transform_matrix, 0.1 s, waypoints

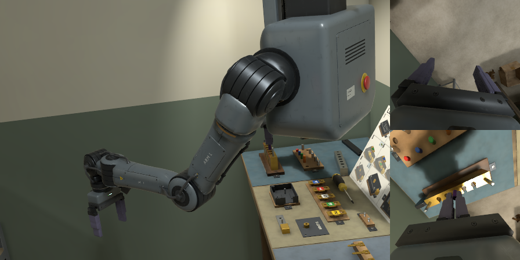R 478 -577 109, 0 -1 -100, -38 93 -1, 10. L 609 221 95, 0 0 -100, 0 100 0, 94. Camera -462 1088 777, 60 -75 -29, -80 -59 -12
right matrix: -0.925 -0.379 -0.004 0.478 -0.379 0.925 -0.011 -0.577 0.008 -0.008 -1.000 0.109; gripper: 0.010
left matrix: -1.000 0.000 0.000 0.609 0.000 1.000 0.001 0.221 0.000 0.001 -1.000 0.095; gripper: 0.094

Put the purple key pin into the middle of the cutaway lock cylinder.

right matrix: -0.925 -0.379 -0.001 0.478 -0.379 0.925 0.001 -0.577 0.001 0.002 -1.000 0.103; gripper: 0.000
left matrix: -1.000 -0.004 0.000 0.609 -0.004 1.000 0.001 0.221 0.000 0.001 -1.000 0.095
